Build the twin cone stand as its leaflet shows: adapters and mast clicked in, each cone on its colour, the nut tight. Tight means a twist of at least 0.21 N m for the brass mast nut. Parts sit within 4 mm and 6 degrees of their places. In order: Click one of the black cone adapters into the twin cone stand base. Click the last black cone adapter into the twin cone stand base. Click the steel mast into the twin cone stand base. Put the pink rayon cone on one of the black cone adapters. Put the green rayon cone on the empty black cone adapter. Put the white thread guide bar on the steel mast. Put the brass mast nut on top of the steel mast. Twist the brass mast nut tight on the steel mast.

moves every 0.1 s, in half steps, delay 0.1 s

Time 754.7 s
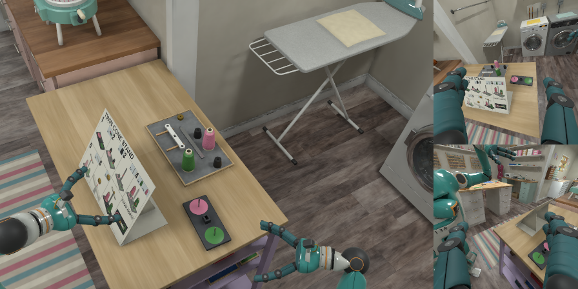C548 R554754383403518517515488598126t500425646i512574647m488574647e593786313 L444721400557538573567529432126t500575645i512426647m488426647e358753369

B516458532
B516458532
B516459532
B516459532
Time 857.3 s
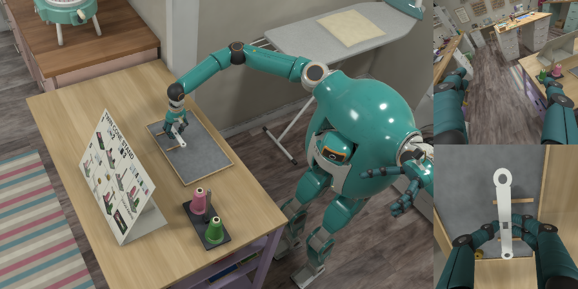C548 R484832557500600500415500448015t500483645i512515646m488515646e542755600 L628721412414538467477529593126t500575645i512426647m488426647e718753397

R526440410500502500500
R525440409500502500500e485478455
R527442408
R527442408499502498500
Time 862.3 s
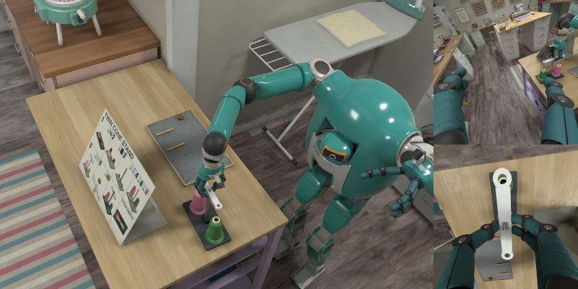C548 R518797461500600499411499454015t500483645i512515646m488515646e545745531 L628721412414538467477529593126t500575645i512426647m488426647e718753397

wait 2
Rm500492498
R500504500t500506498i500496499m500496499
R500506500t500499500i500501500m500500499
Rt500498500i500501500m500501500
Rt500497500i500503500m500503500
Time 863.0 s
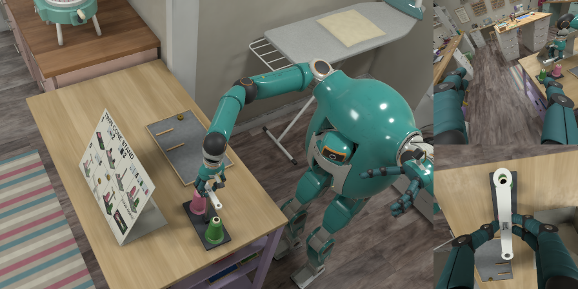C548 R518798461500600499411499454017t500482645i512517646m488516646e545745531 L628721412414538467477529593126t500575645i512426647m488426647e718753397

Rt500496500i500504500m500504500
hold
Ri500503500m500503500
Rt500498500i500502500
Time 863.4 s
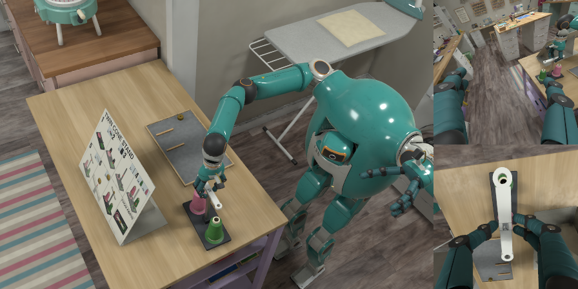C548 R518798461500600499411499454025t500478645i512520646m488520646e545746531 L628721412414538467477529593126t500575645i512426647m488426647e718753397

Ri500502500m500502500
R498494501
R497482502
R493462511500498500500t500499500i500501500
R488448523i500501500m500501500
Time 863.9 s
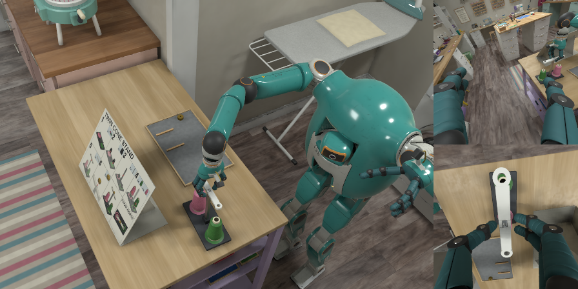C548 R517795462500600499411499454028t500477645i512522646m488522646e545745531 L628721412414538467477529593126t500575645i512426647m488426647e718753397

R480446540500496500500
R474454557500496500500t500499500i500501500m500502500
R470474576500494500500
R473500588502494499500t500499500i500501500
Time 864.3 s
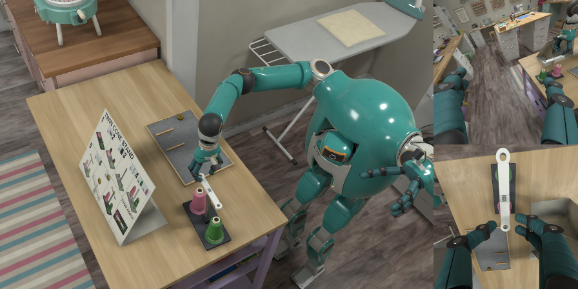C548 R513785472499600498413499451031t500476645i512523646m488524646e542740538 L628721412414538467477529593126t500575645i512426647m488426647e718753397

R477524595502494499500i500501500e475508594
R481536597502494499500t500499500i500501500m500501500
R482540599501494497500i500501500
R480542600499494498500t500498500i500501500
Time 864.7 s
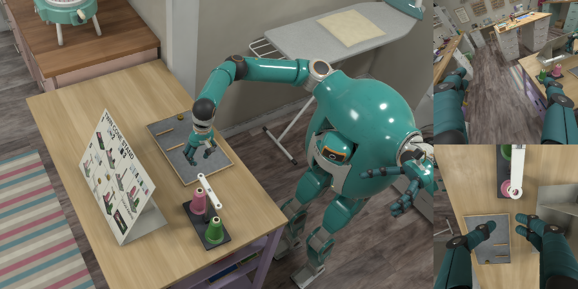C548 R508790492500600499415499447033t500475645i512524647m488525646e537741558 L628721412414538467477529593126t500575645i512426647m488426647e718753397

R480540600500494500500i500501500
R479540598502494499500i500501500m500501500
R479540598502496499500i500501500
R480542600500496500500t500499500i500502500m500502500e517502583
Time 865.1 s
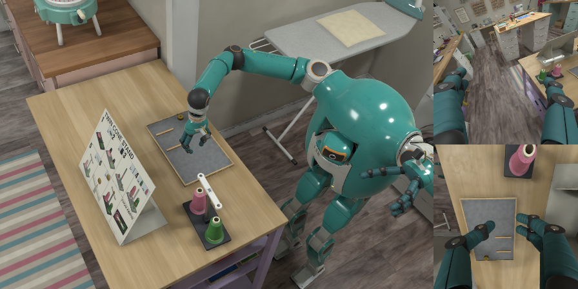C548 R504798514500600499417499444035t500473645i512525647m488525646e536745578 L628721412414538467477529593126t500575645i512426647m488426647e718753397

R480542600500494500500i500501500
R480540600500494500500i500501500
R482544599502494499500
R480540600500494500500t500499500i500501500m500501500
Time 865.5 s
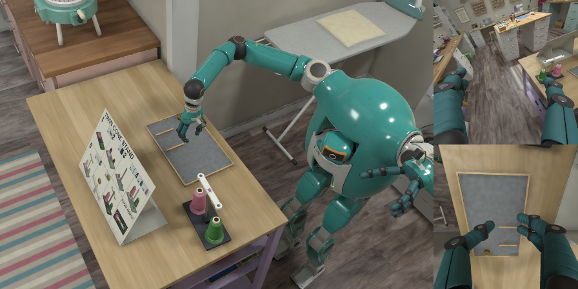C548 R500807535499600499420499440037t500472645i512527647m488527646e541746596 L628721412414538467477529593126t500575645i512426647m488426647e719753397

R480540600500494500500
R480542600500494500500t500499500i500501500m500501500
R479544598500494500500i500501500
R478544597500494500500t500499500i500502500m500501500
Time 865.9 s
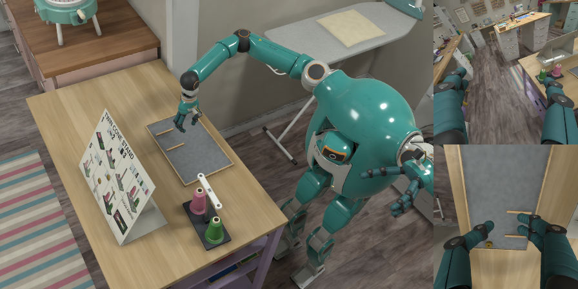C548 R495816557500600499423499437039t500471645i512528647m488528646e547746609 L628721412414538467477529593126t500575645i512426647m488426647e719753397

R477546595i500501500
R479550594503496501500t500498500i500501500m500501500e516498523
R479550594503494501500t500499500i500501500
R478548592500494500500t500499500m500501500
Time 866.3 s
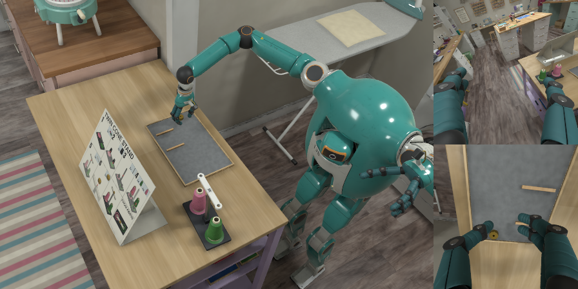C548 R490828580500600500425500433042t500470645i512529647m488529646e551747616 L628721412414538467477529593126t500575645i512426647m488426647e718753397

R479544587500494500500
R484538575
R488528551501498502500
R492516530501498502500
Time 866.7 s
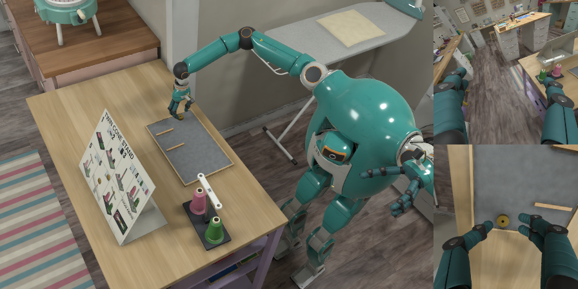C548 R487835595500600500427500431043t500469645i512529647m488529646e552749618 L628721412414538467477529593126t500575645i512426647m488426647e719753397

R497508514
hold
hold
hold
R500504500
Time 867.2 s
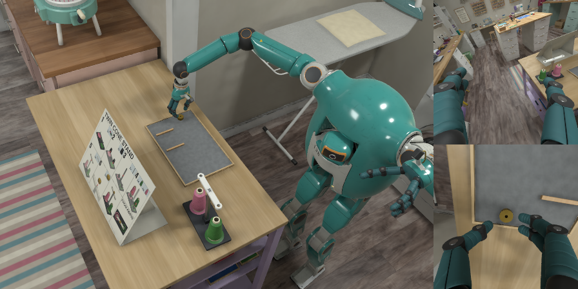C548 R486837598500600500428500431043t500469645i512529647m488529646e552751618 L628721412414538467477529593126t500575645i512426647m488426647e719753397

R500508500t500503500i500497500m500497500
R502518499m500498500
R501526497i500497500m500498500
R501530497t500502500m500499500
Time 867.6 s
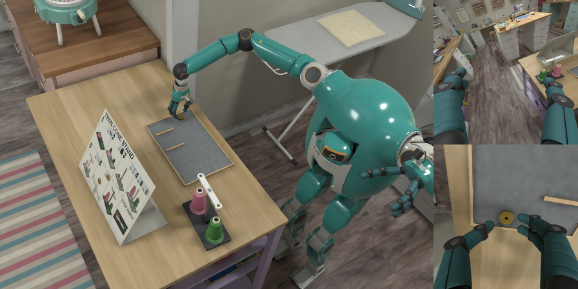C548 R487840597500600500428500431038t500472645i512527647m488527646e552752618 L628721412414538467477529593126t500575645i512426647m488426647e719753397

R499526498t500506499i500495499m500495499
R500520500t500500501i500499500m500500501
R500514500t500504499i500496499m500497500
R500506500t500500501i500499500
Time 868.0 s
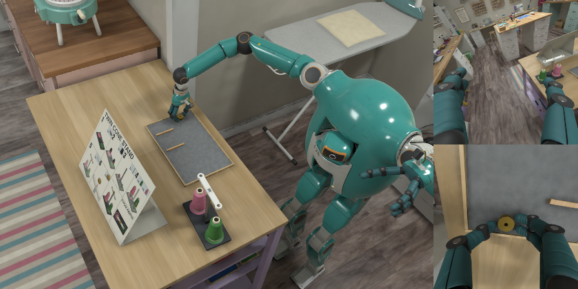C548 R486845597500600500428500431033t500475645i512524646m488526646e551755617 L628721412414538467477529593126t500575645i512426647m488426647e719753397

Rt500504499i500497499m500497499
Rt500508498i500494499m500494499
Rt500499501i500501501m500500501
Rm500501501
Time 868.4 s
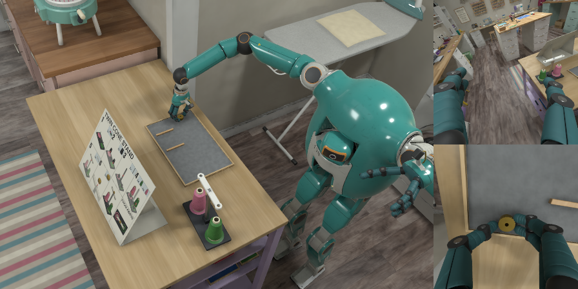C548 R487845597500600500428500431024t500479644i512520645m488522646e551755617 L628721412414538467477529593126t500575645i512426647m488426647e719753397

Rt500495502i500504501m500503501
R500500500t500495502i500504501
Rt500494502
hold
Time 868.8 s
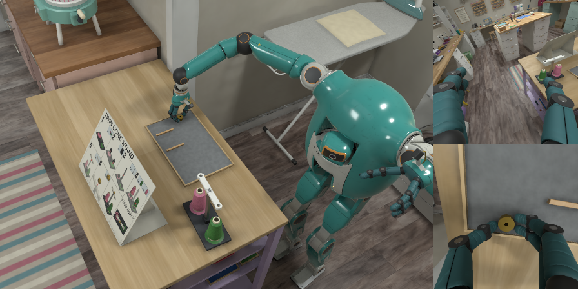C548 R486844597500600500428500431029t500477645i512524647m488524647e551755617 L628721412414538467477529593126t500575645i512426647m488426647e719753397

Rt500495501i500499500
Ri500499500m500499500
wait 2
Rt500497500
hold
Rt500498500
Rt500504500i500494500m500495500
Rt500510500
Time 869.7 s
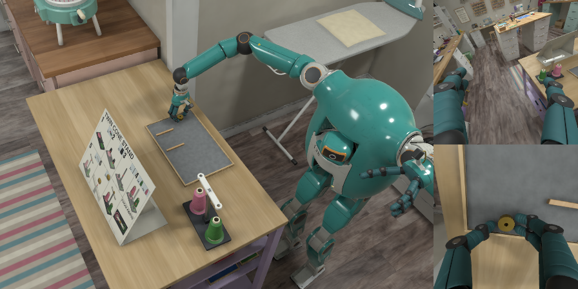C548 R486844597500600500428500431032t500474646i512523647m488523647e551755617 L628721412414538467477529593126t500575645i512426647m488426647e719753397

Rt500510500i500494500m500495500
R500496500t500505500i500495500m500495500
R500488500t500502499i500497499m500499500
R498478501t500506497i500494497m500496498
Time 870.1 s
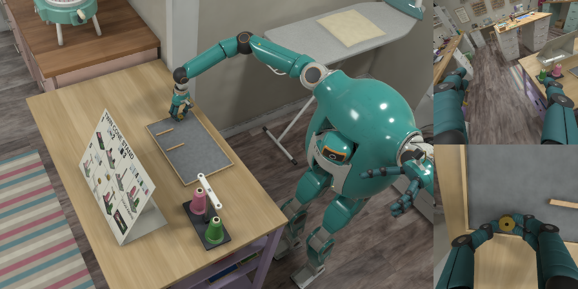C548 R487844597500600500428500431021t500480646i512519647m488518647e551755617 L628721412414538467477529593126t500575645i512426647m488426647e719753397

R500474500t500506498i500495498
R500480500t500501500i500499500m500499500
R500486500t500497501i500503501m500503501
R499490498t500496501i500504501m500505501
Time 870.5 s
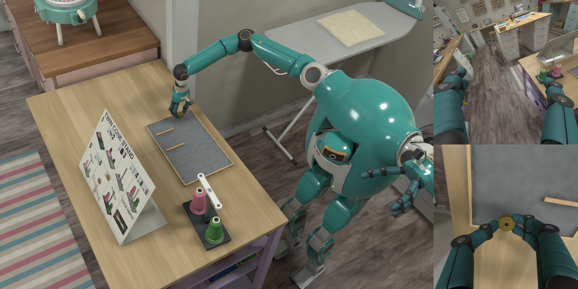C548 R486839597500600500428500431021t500480646i512519647m488518647e552752618 L628721412414538467477529593126t500575645i512426647m488426647e719753397

R499492498t500499500i500502500m500502500
R500492500t500496500i500505500m500504500
R500492500t500497499
R500492500t500495499i500505499m500505499
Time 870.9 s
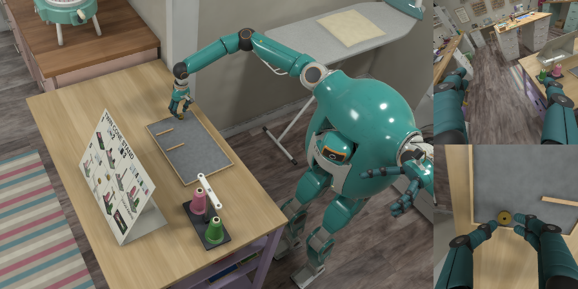C548 R486838597499600500428500431029t500476646i512523647m488522647e552751618 L628721412414538467477529593126t500575645i512426647m488426647e719753397

R500492500t500497499
R500492500t500495500i500504500m500505500
R500494500t500496500i500504500m500505500
R500496500
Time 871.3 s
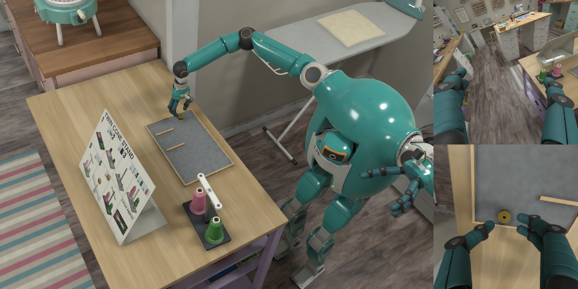C548 R486836597500600500428500431039t500471645i512527647m488527646e553750618 L628721412414538467477529593126t500575645i512426647m488426647e719753397

Rm500502500
R500498500
hold
hold
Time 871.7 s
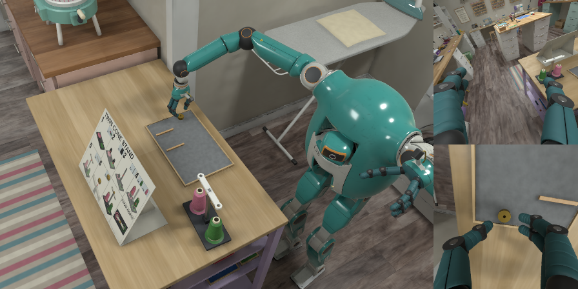C548 R486835597500600500428500431043t500469645i512530647m488530646e553750619 L628721412414538467477529593126t500575645i512426647m488426647e719753397

R500502500t500501500i500499500
R501506502m500499500
R501512502t500503500i500497500m500497500
R501522502t500503500
R502530503t500503500i500497500
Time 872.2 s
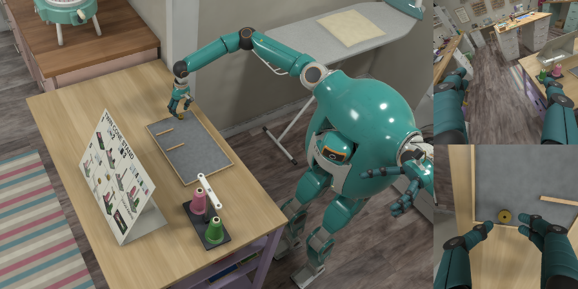C548 R486836597500600500428500431041t500470645i512529647m488529646e553751618 L628721412414538467477529593126t500575645i512426647m488426647e719753397

R502534503
R502532503t500505499i500495499m500496500
R501524502t500501500i500499500m500499500
R500516500t500504499i500496499m500497499
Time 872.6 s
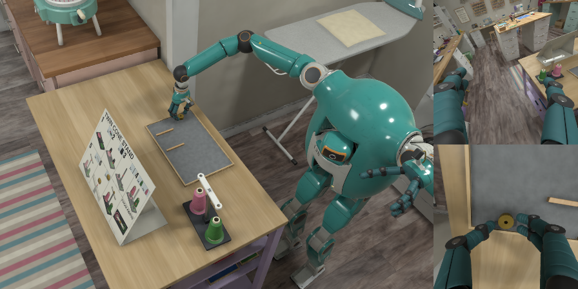C548 R487843598500600500428500431034t500474645i512525647m488526646e552754618 L628721412414538467477529593126t500575645i512426647m488426647e719753397

R500508500t500500501i500499500m500499500
Rt500503500i500498500m500498500
Rt500507498i500495499m500495499
Rt500499500i500501500m500500501
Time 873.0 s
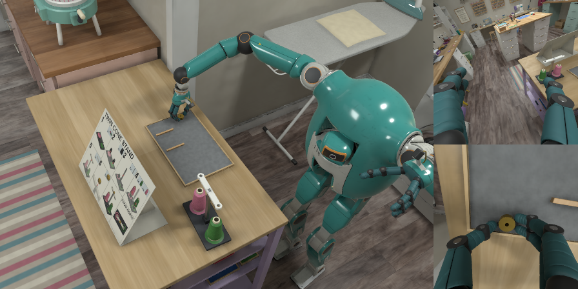C548 R487845598500600500428500431030t500476645i512523646m488524646e552755618 L629721412414538467477529593126t500575645i512426647m488426647e719753397

Rt500498501i500502501m500501501
Rt500495502i500504501
Rt500501502i500498501m500498501
R501502502t500503501i500496501m500496501
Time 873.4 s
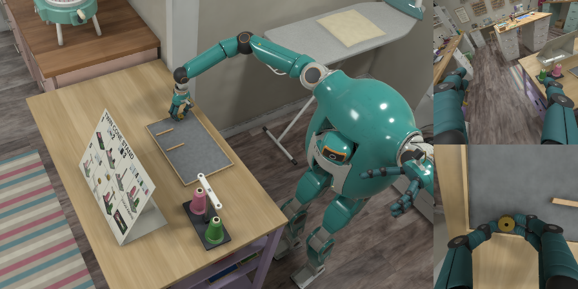C548 R487845598499600500428500431027t500478645i512522646m488522646e552755617 L628721412414538467477529593126t500575645i512426647m488426647e719753397

Rt500504500m500495500
Rt500505500i500494500m500494500
Rt500503499i500497499m500498499
Rt500506498i500495498m500496498
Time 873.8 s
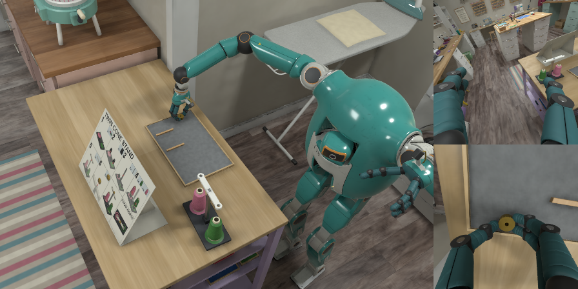C548 R487844598500600500428500431021t500480646i512519647m488518647e552755618 L628721412414538467477529593126t500575645i512426647m488426647e719753397

Rt500510496i500492497m500493497
Rt500511496m500492497
Ri500492497
R502500499
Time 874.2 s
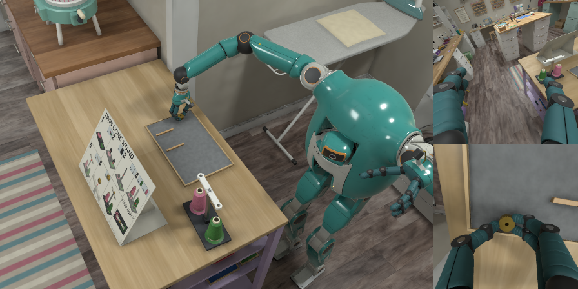C548 R487845598500600500428500431018t500482645i512518646m488517646e552755618 L628721412414538467477529593126t500575645i512426647m488426647e719753397

R502494499
R501484497500498500500i500491497
R501470490500494500500
R504462479500488500500
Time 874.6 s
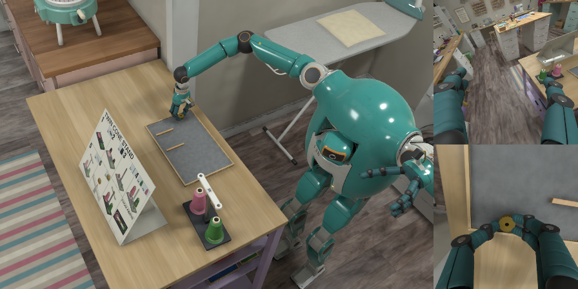C548 R487843598500600500428500430018t500482645i512518646m488516646e552754618 L628721412414538467477529593126t500575645i512426647m488426647e718753397

R509460464500478500500
R513462451500472500500
R513464443502466499500
R513466439502464499500
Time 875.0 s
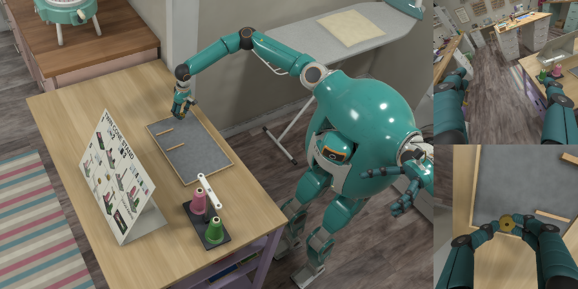C548 R489835591499600500439500421018t500482645i512518646m488516646e553750619 L628721412414538467477529593126t500575645i512426647m488426647e719753397

R515468435499462498500
R515468435499462498500
R515468435500462500500
R515470435500462500500
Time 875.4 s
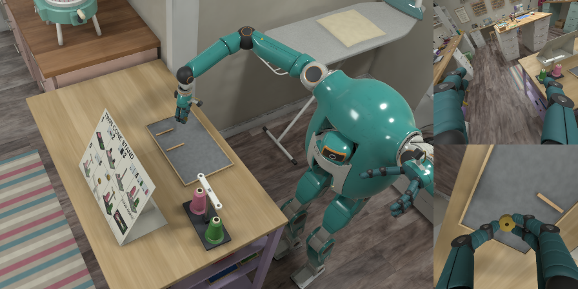C548 R492828577500600500463500407018t500482645i512518646m488516646e551748617 L628721412414538467477529593126t500575645i512426647m488426647e719753397

R515468435500462500500
R516468437500462500500
R516470437499462498500
R515470435499462498500e483496471
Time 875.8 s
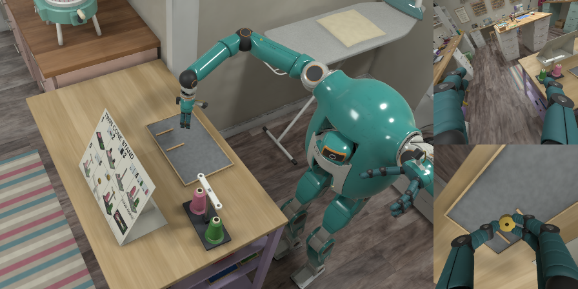C548 R495821563500600500491500400018t500482645i512518646m488516646e549748613 L628721412414538467477529593126t500575645i512426647m488426647e719753397

R515470435500462500500
R515470435500462500500
R515474435500462500500
R517472434500462500500
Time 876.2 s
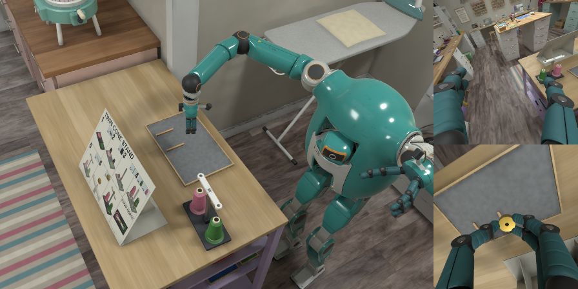C548 R498815550500600500520500402018t500482645i512518646m488516646e545748607 L628721412414538467477529593126t500575645i512426647m488426647e719753397

R517472434500462500500
R514472434500462500500
R514472434500464500500
R517472434500464500500
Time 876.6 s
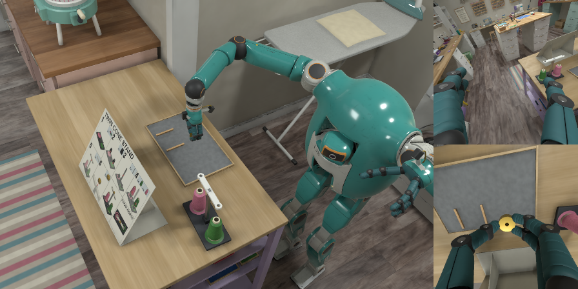C548 R502809535500600500547500412018t500482645i512518646m488516646e541749598 L628721412414538467477529593126t500575645i512426647m488426647e719753397

R515474435500462500500
R515474435500462500500
R515472435501462502500e487490447
R517472434501462502500
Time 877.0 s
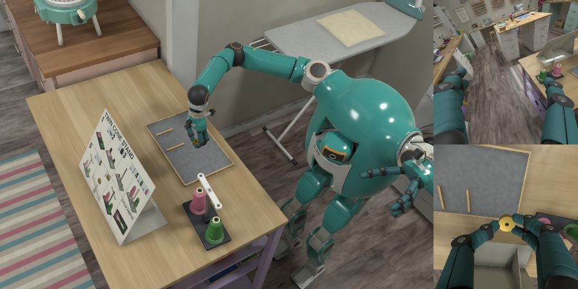C548 R505803521500600500570500428018t500482645i512518646m488516646e538749587 L628721412414538467477529593126t500575645i512426647m488426647e719753397

R517472434500462500500
R515472435500462500500 L500500500
R515472435500462500500m500494498
R515472435500462500500
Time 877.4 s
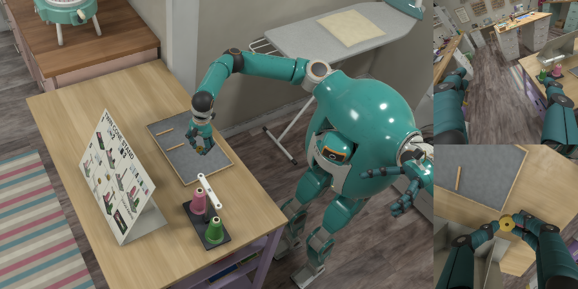C548 R508797507500600500587500451018t500482645i512518646m488516646e536747575 L628721412414538467477529593126t500575645i512426647m488426647e718753397

R516472433500464500500
R517472434501464502500
R515472435501462502500
R515472435500462500500
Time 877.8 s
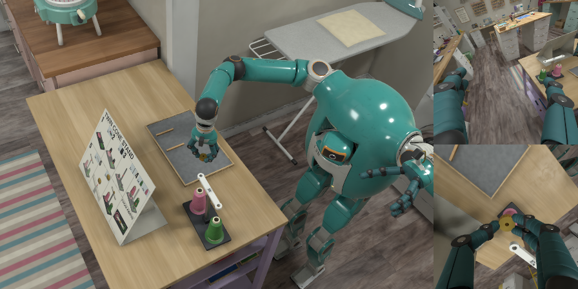C548 R511791493500600501597500477018t500482645i512518646m488516646e536745561 L628721412414538467477529593126t500575645i512426647m488426647e718753397

R515472435498462501500
R515474435498462501500e518478436
R515480435500462500500
R517488434501462502500
